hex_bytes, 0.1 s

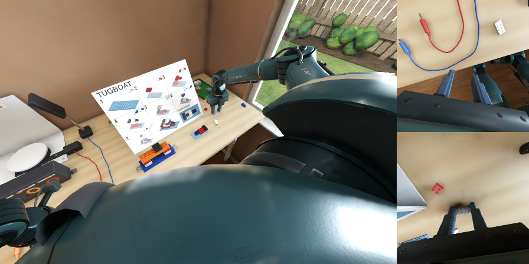R 103 552 562, 1 100 -1, 89 0 45, 31. L -336 480 7, 1 100 0, 99 -1 11, 38. Base. Head -37 54. Camera 1349, 0 80 59, 100 0 0

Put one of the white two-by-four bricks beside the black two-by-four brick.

7F57EC7868067F479CFFF800800800800800800A84800800800800800
